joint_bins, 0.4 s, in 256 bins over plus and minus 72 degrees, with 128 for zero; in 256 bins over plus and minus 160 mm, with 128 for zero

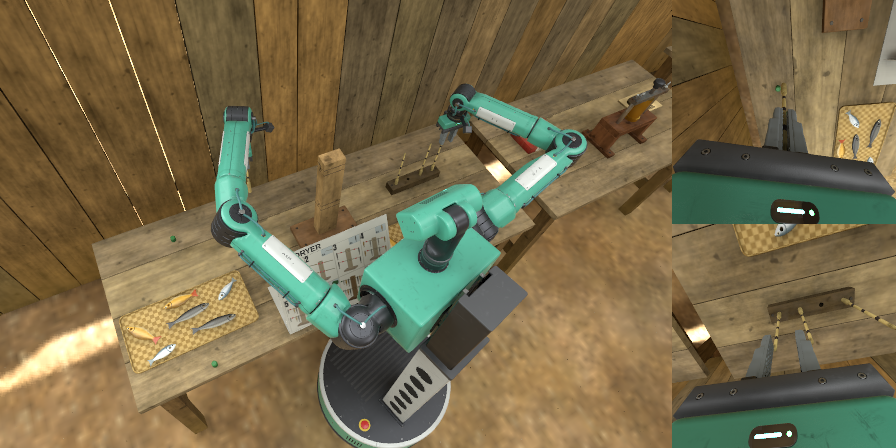R joints 26 104 -23 111 -77 89 -149, 416 -565 258, 0 -1 -100, 28 96 -1, 30. L joints 111 16 -110 59 -65 89 -80, 741 118 307, -1 -1 -100, -87 49 0, 5. Torso joints 582. Base. Camera -140 614 1481, 36 -41 -84, -66 -75 8

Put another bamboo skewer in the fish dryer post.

127 127 129 128 128 129 128 69 128 128 128 127 128 128 128 0 128 135 136 132
